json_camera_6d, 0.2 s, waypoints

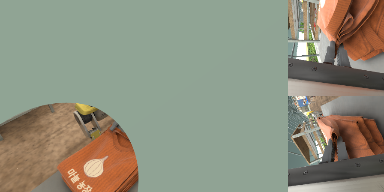R -159 171 945, -58 74 -34, 32 59 74, 9. L 3 239 820, -58 75 -34, 33 59 74, 8. Base. Camera 750, -8 -83 -56
{"right": {"position": [-0.159, 0.171, 0.945], "rotation": [-0.750, -0.316, 0.580, 0.324, 0.589, 0.740], "gripper": 0.009}, "left": {"position": [0.003, 0.239, 0.820], "rotation": [-0.749, -0.315, 0.583, 0.329, 0.587, 0.740], "gripper": 0.008}, "base": [0.000, 0.000, 0.000]}

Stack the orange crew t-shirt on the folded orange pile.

{"right": {"position": [-0.156, 0.173, 0.949], "rotation": [-0.750, -0.314, 0.582, 0.326, 0.591, 0.738], "gripper": 0.007}, "left": {"position": [0.006, 0.241, 0.824], "rotation": [-0.748, -0.314, 0.585, 0.330, 0.589, 0.738], "gripper": 0.008}, "base": [0.000, 0.000, 0.000]}
